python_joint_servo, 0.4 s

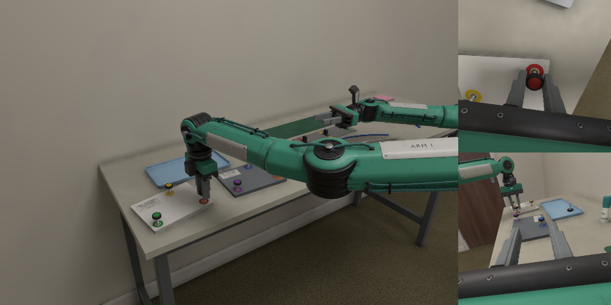R joints 63 11 -67 63 -35 35 -87, 735 156 147, 17 99 0, 99 -17 1, 40. L joints 75 49 -64 35 73 -90 76, 696 661 43, 0 -1 -100, -100 -4 0, 24. Torso joints 561. Camera -41 1001 590, 77 -45 -46, -52 -85 -3
right.servo_j([1.097, 0.184, -1.163, 1.094, -0.610, 0.605, -1.511])
right.gripper.move(0.040)
left.servo_j([1.316, 0.850, -1.116, 0.606, 1.268, -1.576, 1.323])
left.gripper.move(0.024)
torso.move(0.561)

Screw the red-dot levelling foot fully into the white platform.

right.servo_j([1.093, 0.183, -1.161, 1.091, -0.610, 0.607, -1.517])
left.servo_j([1.324, 0.854, -1.154, 0.606, 1.298, -1.558, 0.419])
left.gripper.move(0.020)
torso.move(0.563)
